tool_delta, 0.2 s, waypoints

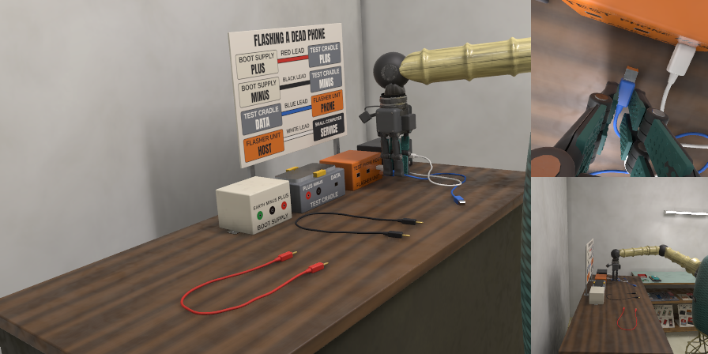R 287 349 1424, 1 100 0, 67 0 74, 14. Base. Camera 400, -2 24 97, 100 8 0

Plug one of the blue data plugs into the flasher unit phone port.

R501500500500500501486 B500500500
